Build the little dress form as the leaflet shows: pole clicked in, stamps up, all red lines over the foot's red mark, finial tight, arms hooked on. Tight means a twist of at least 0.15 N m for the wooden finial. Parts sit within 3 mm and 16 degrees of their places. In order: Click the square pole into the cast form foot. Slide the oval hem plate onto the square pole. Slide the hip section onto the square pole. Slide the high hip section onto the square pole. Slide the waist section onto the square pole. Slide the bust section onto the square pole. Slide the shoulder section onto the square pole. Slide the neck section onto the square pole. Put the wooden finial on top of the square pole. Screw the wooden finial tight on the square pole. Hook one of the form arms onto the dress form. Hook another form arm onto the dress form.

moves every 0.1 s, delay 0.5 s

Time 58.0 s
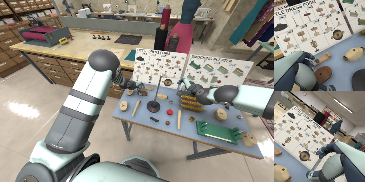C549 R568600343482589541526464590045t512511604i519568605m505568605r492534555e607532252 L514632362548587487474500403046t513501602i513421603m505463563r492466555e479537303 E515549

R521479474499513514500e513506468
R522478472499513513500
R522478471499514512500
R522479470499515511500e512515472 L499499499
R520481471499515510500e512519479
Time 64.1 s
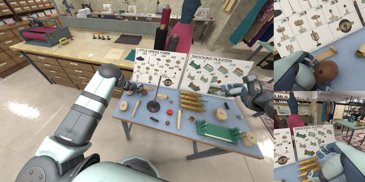C549 R594574314465571561587500550045t512511604i519568605m505568605r492534555e623541217 L516645373549586489478500402032t513491594i513431595m505462553r492464547e478551311 E515549

L503448495501503500500
L500448493499500500500
L498450491497497500500
L498450487496495500500e492472475
L498451483496495500500e492473472
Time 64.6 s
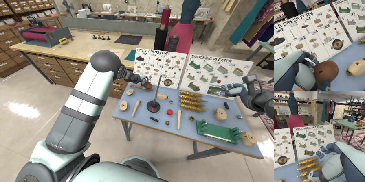C549 R594574314464571561587500550045t512511604i519568605m505568605r492534555e623541217 L523619370548587490466508406032t513491594i513431595m505462553r492464547e480533301 E515549

L499452479497495500500e494474469
L499454476497496500500e497477467
L500457475498497500500
L500462477498498500500
L500474481
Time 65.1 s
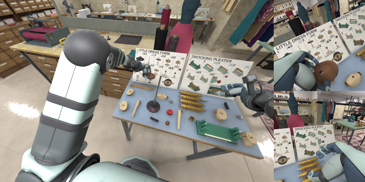C549 R594574314465571561587500550045t512511604i519568605m505568605r492534555e623541217 L524595367548587489469505405032t513491594i513431595m505462553r492464547e478521291 E515549

L499486486
L499495493500500500500
hold
hold
hold
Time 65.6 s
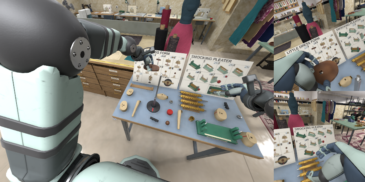C549 R594574314464571561587500550045t512511604i519568605m505568605r492534555e623541218 L524571355549586488475501403032t513491594i513431595m505462553r492464547e475508272 E515549

hold
hold
L498499499
L497499499
hold
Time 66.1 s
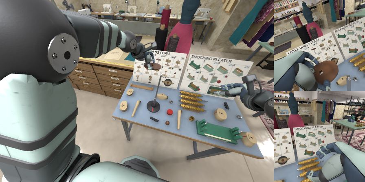C549 R594574314465571561587500550045t512511604i519568605m505568605r492534555e623541218 L525569352549586488476500403032t513491594i513431595m505462553r492464547e476507270 E515549

L498499499
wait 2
L505499493
L512498486500501499500e501498493
L516498480501502499500e498496490
L517498479501502499500e496496490
L516498481e496496492
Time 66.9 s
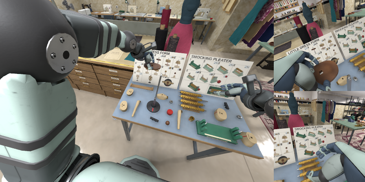C549 R594574314465571561587500550045t512511604i519568605m505568605r492534555e623541218 L524569352549586488476500403032t513491594i513431595m505462553r492464547e475507270 E515549

L513499484500501499500e495497495
L508503489e496498499
L503505495e497500502
L500503498e499500503
Le500501502
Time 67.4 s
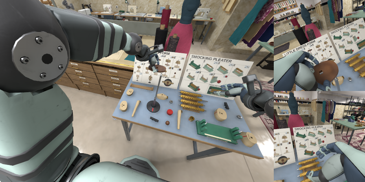C549 R594574314464571561587500550045t512511604i519568605m505568605r492534555e623541218 L531568345549586488474501404032t513491594i513431595m505462553r492464547e475506265 E515549

L499499499
hold
hold
L498502499
L498504499t502481496e496500505
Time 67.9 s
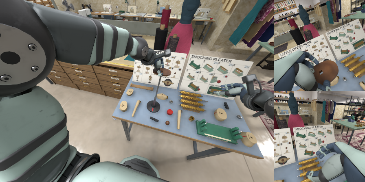C549 R594574314465571561587500550045t512511604i519568605m505568605r492534555e623541218 L535570341550586487473501404032t513491594i513431595m505462553r492464547e473505264 E515549

L498506499e494500506
L498505499501500500500e495500506
L498506499e498501505
L499505499
L499505499
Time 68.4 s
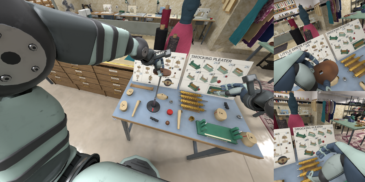C549 R594574314464571561587500550045t512511604i519568605m505568605r492534555e623541218 L535570341550586487473501404032t513491594i513431595m505462553r492464547e473505264 E515549

L499505499
L499505499
L499505499
hold
hold
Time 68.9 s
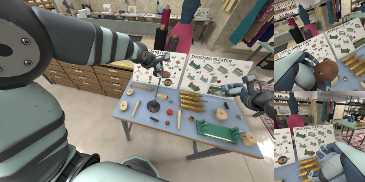C549 R594574314465571561587500550045t512511604i519568605m505568605r492534555e623541218 L535573341550586488473502404032t513491594i513431595m505462553r492464547e471505266 E515549

hold
L498512499
L498525499
L499535499e502508520
L499538499e501510524
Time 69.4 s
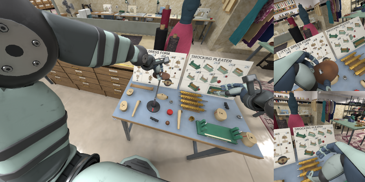C549 R594574314465571561587500550045t512511604i519568605m505568605r492534555e623541218 L535576341550586488473502404032t514491594i513431595m505462553r492464547e472505267 E515549

L498539499500500500500
L498539499
L499539500
L499539499
L498538499
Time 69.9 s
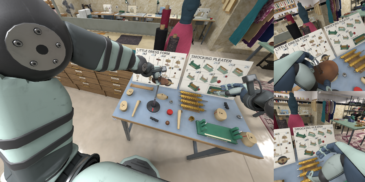C549 R594574314464571561587500550045t512511604i519568605m505568605r492534555e623541218 L535586341550586488473502404032t514491594i513431595m505462553r492464547e473507271 E515549

L498535499
L498529500
L499524500500500500500
L499519499
L498515499
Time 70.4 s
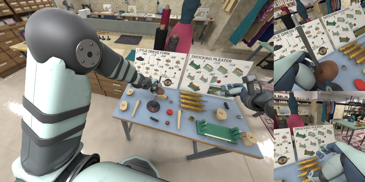C549 R594574314465571561587500550045t512511604i519568605m505568605r492534555e623541218 L535607340549586487472502404032t514491594i513431595m505462553r492464547e477514282 E515549

L498510499
L499506499e498505507
hold
Lt500481496
L499501499
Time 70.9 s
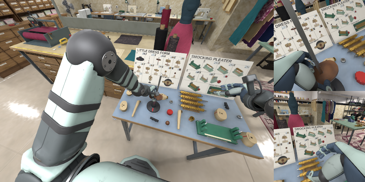C549 R594574314465571561587500550045t512511604i519568605m505568605r492534555e623541217 L535621340549586487472502404032t514491594i513431595m505462553r492464547e481522291 E515549

hold
Lt500486498i502514497
L499500499t500495499i501505499
Lt500500501i500500501
Lt500501501i500499501
Lt500501502i500498502
Lt499501502i500498502
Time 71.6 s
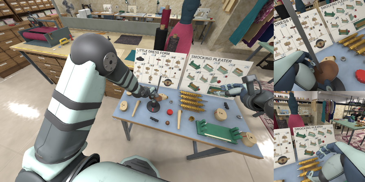C549 R594574314465571561587500550045t512511604i519568605m505568605r492534555e623541218 L535623341549586488472502404032t514491594i513431595m505462553r492464547e480524293 E515549

L499500499t499503505i500496505
Lt499504506i499495506
Lt498502505i499496506
Lt499502502i500498502m500501502r500501502
Rt500498500i500503501m500501500r500500501 Lt500502500m500500505r500501504
Rt500491501i500510501m500507501r500499512 Lt500503500i500499499m500500505r500501504
Rt500484500i499514501m499514501r499509533 Lm500500505r500501505
Rt500482499i498517498m498518500r497539545 Lm500500504r500501504
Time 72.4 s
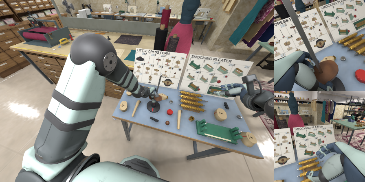C549 R594574314465571561587500550045t512511604i519568605m505568605r492534555e623541218 L535623340549586487472502404041t514496601i512424602m505462553r492464547e480524293 E515549

Rt500487498m498515499r498554533 Lm500501504r500500503
Rm499508499r499541514 Lr500500502
Rr500523500
Rr500510498
hold
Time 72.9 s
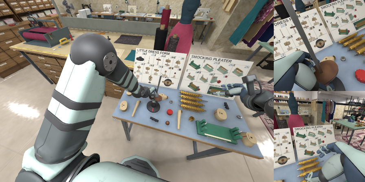C549 R594574314465571561587500550062t512502605i519578606m505575606r491532570e623541218 L535623340549586487472502404044t513499602i512422603m505463558r492466552e480524293 E515549

hold
hold
hold
hold
hold
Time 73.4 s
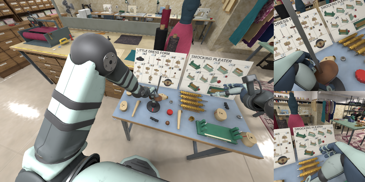C549 R594574314465571561587500550081t512489603i518589604m503589605r489587603e623541218 L535623340549586487472502404044t513499602i512422602m505464562r492466555e480524293 E515549

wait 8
R502506504499504499500t500505501i500498501m500499500r500499500 L491495501t499501500i500499500
R506514510498509499500t500506501i500495501m500495500r500495500 L482489503
R511526517497512498500t500506502i500494502m500499501r500495500 L477484504499497498500
R515534522497513498500t500512503i500491502m500497501r500496500 L476480503498493497500
R520539523497514498500t500501500i500499500m500497500 L477476504498489496500
R523539520498514498500t500498499 L477473507498486495500
R526539516498515498500e492506538 L472469511498485495500
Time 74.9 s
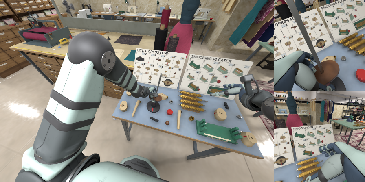C549 R595576315467572562588500547081t512492604i518588604m503589605r489589602e622540219 L533622341549586487472502404045t513500602i512421602m505464562r492466555e479524293 E515549

R527537511497516498500e492509537 L466467515498486496500
R527534505497517499500e490508533 L461467517499487496500
R527532501497518499500e486502531 L459467516500488496500
R529530497498518499500e487504528 L458468513500488496500
R530527495498518500500e490508525 L457468510500488496500
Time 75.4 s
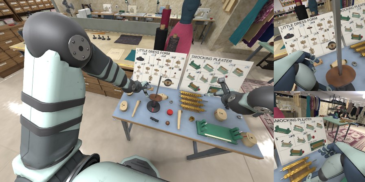C549 R606595326485576564597499524074t512497605i518583605m504584605r489584602e617535236 L522610344557582494490500401045t512500602i512421602m505464562r492466555e470516288 E515549

R530527494498518501500e489509524 L456470506500488497500
R529526495498518501500e488510524 L457471502501488497500
R524521498498515501500 L463477498501489497500e496492476
R518516500499511501500 L470483495501491498500e532493478
R516514500499510501500 L474485493501492499500e551496482
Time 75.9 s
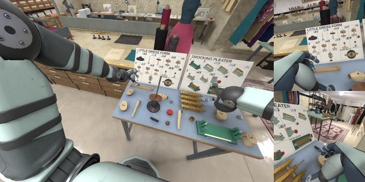C549 R622612328506579561600498493076t512495604i518583605m504583605r489584602e612538252 L502593352562578507513499401045t512500602i512421602m505464562r492466555e457508278 E515549

R516514501499509501500 L473483490501491498500e552500484
R514513502499508501500 L468482485501489497500e546504486
R508509501500506501500 L469485485502488497500e537506488
R502503500 L476489488502490498500e526506492
R499499499500501500500 L486494492501493498500e515504497
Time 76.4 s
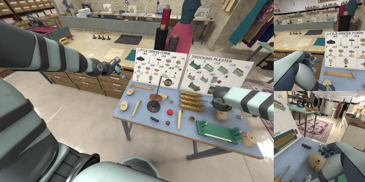C549 R636624327520581555594499467076t512495604i518583605m504583605r489584602e608544262 L483581353563575520532499405045t512500602i512421602m505464562r492466555e454502265 E515549

L494498496501497499500e507502500
hold
hold
hold
hold
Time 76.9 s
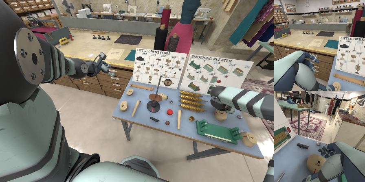C549 R641629328524582552590500457076t512495604i518583605m504583605r489584602e606549267 L469573348561571534549500413045t512500602i512421602m505464562r492466555e475504257 E515549

L499499499
R500499499
hold
R500499499
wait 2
R505508493501500498500
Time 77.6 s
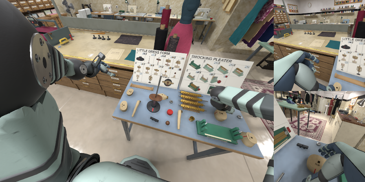C549 R641629328524582552590500457076t512495604i518583605m504583605r489584602e606549267 L469573347561571535550500413045t512500602i512421602m505464562r492466555e477504257 E515549

R512516486502499497500
R520519482
R524516484
R518517491500501501500
R510519499498502502500
R503518504
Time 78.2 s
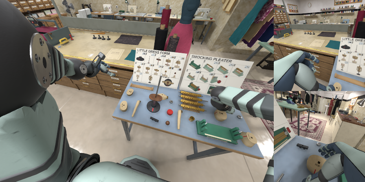C549 R642630327525582552590499457076t512495604i518583605m504583605r489584602e607550266 L469573347561571535550500413045t512500602i512421602m505464562r492466555e477504257 E515549

R500516505
R500513503
R500510501
R500505500
hold
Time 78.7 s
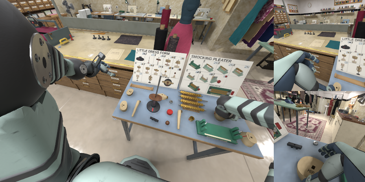C549 R651640322526582552590499457076t512495604i518583605m504583605r489584602e611556264 L469573347561571536550500413045t512500602i512421602m505464562r492466555e477504257 E515549

hold
hold
hold
Rt500502500i500498500m500499500r500498500
Rt500506500i500494500m500495500r500494500
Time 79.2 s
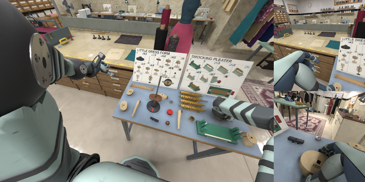C549 R652647324525582551590499456076t512495604i518583605m504583605r489584602e610561267 L469573347561571535550500413045t512500602i512421602m505464562r492466555e477504257 E515549

Rt500509500i500491500m500492500r500491500
Rt500510500i500490500m500490500r500490500
Rt500506500i500495500m500489500r500495500
Rt500505500i500495500m500495500r500495500
Rt500506500m500499500r500494500
Rt501522498i500489499m500496499r500495500
Rt502535493i500482498m500491498r500496500
Rt503539491i500480497m500490498r500495500
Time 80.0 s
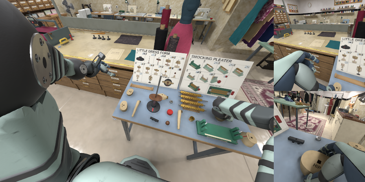C549 R652647324525582551590499456059t512503604i518574605m504576605r489575602e610561267 L469573347561571535550500413045t512500602i512421602m505464562r492466555e477504257 E515549

Rt502539490i499478497m500488498
hold
R499497499t502536491i499479497m500489498
R499490499t501531493i500482497m500490498r501495500
R498480499t500527495i500484498m501491499r501496500
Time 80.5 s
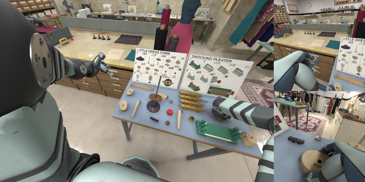C549 R652647324525582551590499456052t513507604i518571605m504572605r489571602e610561267 L469573347561571535550500413045t512500602i512421602m505464562r492466555e477504257 E515549

R492468500500499500500t499523497i500487499m501493499
R485461501500498500500t499520497i500489499m501494499r501497500
R478457503500494500500t499518498i500490499
R472458505500489500500t499518498m500495499r500498500
R470461505500486500500t500522497i499488499m500493499r500497500
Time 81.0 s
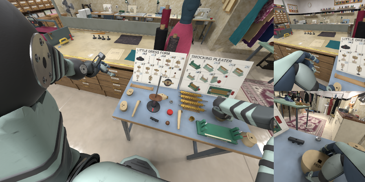C549 R652646324525582551590499456052t513507605i517571605m503572605r489571602e610560267 L469573347561571535550500413045t512500602i512421602m505464562r492466555e477504257 E515549

R469464505500484500500t501528495i499485499m500492499r500496499
R469466505500483500500t502533493i499482498m500490499
R469468505500482500500t502534493r501495499
R469470505500482500500t502533493r501495500e504487479
R470471505500482500500t502531494i500483498
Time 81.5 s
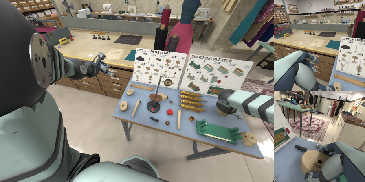C549 R644627325521582553593500464053t512506604i518571605m504572605r490571602e610546261 L469573347561571535550500413045t512500602i512421602m505464562r492466555e477504257 E515549

R470472506500482500500t501528495i500484498m500491499r500496500
R469472506501482500500t501526496i500486499m500492499
R469473506500482500500t501524497i499487499m500493499
R469473506500482500500t500522497i499488499r501497500
R468473506500482500500
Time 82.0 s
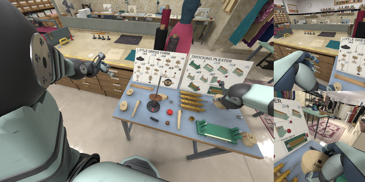C549 R626608329502582557600500498052t512507604i517571605m503572605r490571602e611534248 L469573347561571535550500413045t512500602i512421602m505464562r492466555e477504257 E515549

R468474505500482500500
R469475505500482500500t501524497i500487499
R469476506500482500500t501525496i500486499
R468476507500482501500t501526496m501492499
R467477507500482501500r500496500
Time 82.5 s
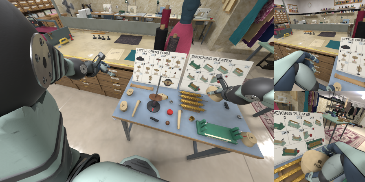C549 R611596332485582555596500527053t512506604i517571605m503572605r489571602e612530241 L469573347561571535550500413045t512500602i512421602m505464562r492466555e477504257 E515549

R467477506501482500500t501527496
R467478506501482500500
R467479506500482500500i500485499e497498506
R467480507500482500500
R467481508500482500500
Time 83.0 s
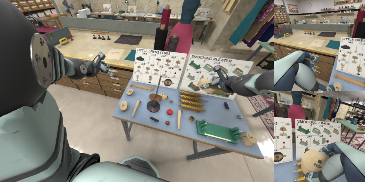C549 R594583335468582547583500556052t512507604i518571605m503572605r490571602e611527236 L469573347561571535550500413045t512500602i512421602m505464562r492466555e477504257 E515549

R465481507500482500500t501528495i499485498
R464482507500482500500t501529495i499484498m500491499
R462483507500483500500
R461484508500485500500
R461486508501487500500t501528495i499485498
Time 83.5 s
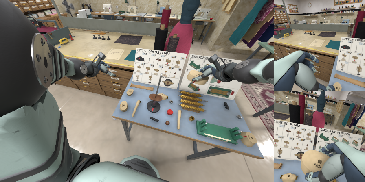C549 R575572339453582533557500582052t512507604i518571606m504572605r490571602e608525239 L469573348561571535550500413045t512500602i512421602m505464562r492466555e477504257 E515549

R468494506501492500500
R478501503500497500500t501527496m500492499
R489502501
Rt501526496i500486499
Ri500487499m501493499
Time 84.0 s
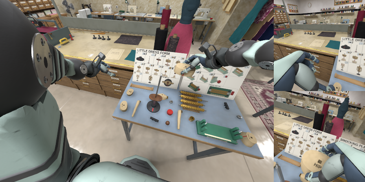C549 R558564342446582519533500594052t512507604i518571606m503572606r489571602e603522244 L469574347561571535550500413045t512500602i512421602m505464562r492466555e477504257 E515549

Rt501525497
hold
hold
Rt501530494i500484498m500491498
Rt502535492i499481497m500490498r500495499
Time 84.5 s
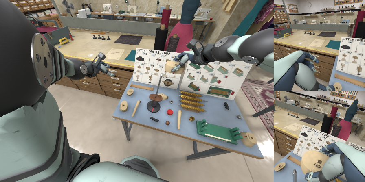C549 R548563344445582515526500597052t512506604i517571605m503572606r489571602e599521248 L469574347561571535550500413045t512500602i512421602m505464562r492466555e477504257 E515549

R500500499t502537491i499480497m500489498
hold
Rt502535491
Rt502532493i500482497m501490498
R492499497t501527495i500485498m501492498r501496500
R480499495500499500500t501523497i500487499m501493499
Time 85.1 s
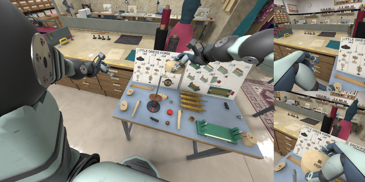C549 R548563344445582515526500597052t512507605i517571605m503572605r489571602e599521248 L469574347561571535550500413045t512500602i512421602m505464562r492466555e477504257 E515549

R471499494t500520497i499489499m500494499r501497500
R468500494500499499500t500518498i499490499m500495499r500497500
R472502494500499499500i499491499
R482504496t500521497i500489499m500494499
R492505497t501526496i500487499m500493499
Rt501531494i500483498m500491499r501496500
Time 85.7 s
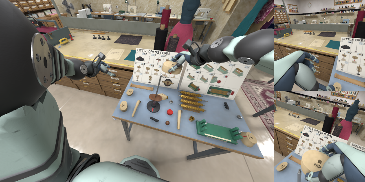C549 R543563343444582514525500597052t513506605i518571605m504572605r490571602e597520249 L469573347561571535550500413045t512500602i512421602m505464562r492466555e477504257 E515549

Rt501532494
hold
Rt501530495
R499500499t501527496i499485499r500496500
R499503499t501526496i499486499m501492499
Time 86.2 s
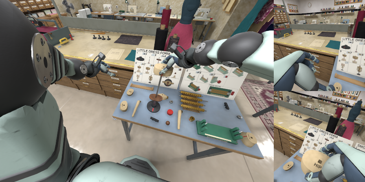C549 R534565341445582514524500597052t512507604i518571605m503572605r489571602e593518251 L469574347561571535550500413045t512500602i512421602m505464562r492466555e477504257 E515549

R500505499t501524496i499487499
R500505499t501524497m501493499
R500505499
R500505498e503505504
R500505498t501526496i500486499m500492499
R500505499t501531494i500483498m500491499
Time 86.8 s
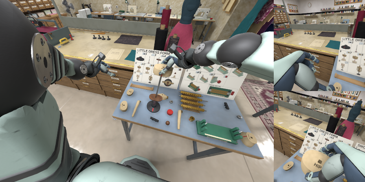C549 R533566342445582514524500597052t512507604i517571605m503572605r489571602e593518252 L469574347561571535550500413045t512500602i512421602m505464562r492466555e477504257 E515549

R499505499t502535492i500481497m500489498r500495499
R499505499i499480497
R500503499i499481497
Rt502532493i499482498m501490499
Rt501530494i499484498m501491499
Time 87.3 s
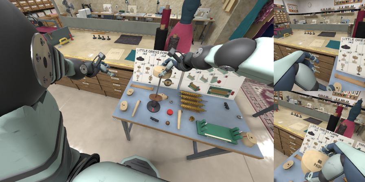C549 R534569341445582514524500597052t512507605i517571605m504572605r489571602e594520253 L469573347561571535550500413045t512500602i512421602m505464562r492466555e477504257 E515549

Rt501527495i499485498m501492499r501496500
Rt500524496i500486499m500493499
R499506499t500521497i500488499
R499517498r500497500
R500529498m500494499
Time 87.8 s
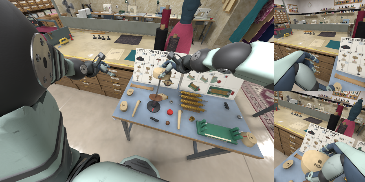C549 R534571342445582514524500597052t513507605i517571605m504572605r489571602e594521253 L469573347561571535550500413045t512500602i512421602m505464562r492466555e477504257 E515549

R500535499
R500538499t500523497i499487499m501493499
R499537498t500525496i499486499m501492499r501496500
R500537498t501526496i499485499
R500538499t501527496
R500537499m500491499
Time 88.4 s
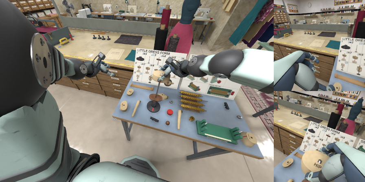C549 R533578342445582514524500597052t512507604i518571605m503572605r489571602e595523255 L469573347561571535550500413045t512500602i512421602m505464562r492466555e477504257 E515549

R500534499t501528495i500484498
R500530499t501529495e503519513
R500525498e503517511
R500520499t501528495e502514509
R500516499i499485498
